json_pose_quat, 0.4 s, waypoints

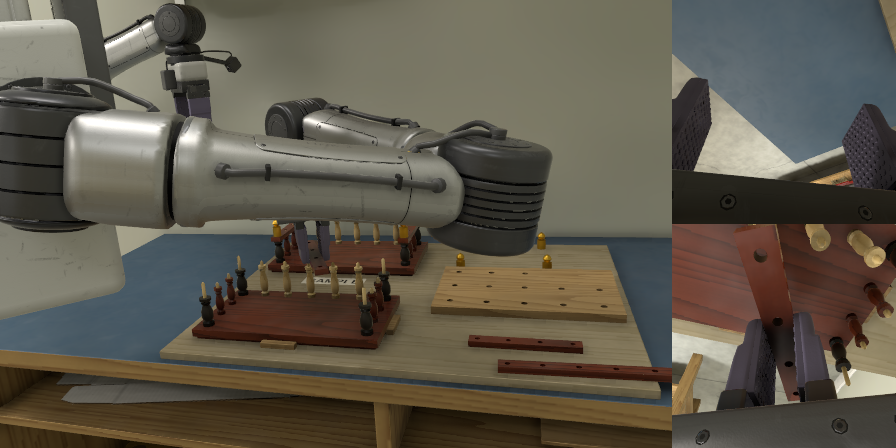R 352 -38 123, 1 0 -100, 95 -30 1, 17. L 322 403 293, 0 0 -100, 0 -100 0, 94. Base. Camera 24 -777 379, 43 86 -26, 88 -46 -8
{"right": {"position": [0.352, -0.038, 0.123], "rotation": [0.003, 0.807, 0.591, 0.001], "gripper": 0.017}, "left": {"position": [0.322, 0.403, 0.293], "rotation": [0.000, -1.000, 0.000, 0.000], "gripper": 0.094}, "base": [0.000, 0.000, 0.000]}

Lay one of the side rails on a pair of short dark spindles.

{"right": {"position": [0.255, 0.054, 0.134], "rotation": [0.001, 0.920, 0.391, -0.002], "gripper": 0.000}, "left": {"position": [0.321, 0.404, 0.293]}, "base": [0.000, 0.000, -0.001]}
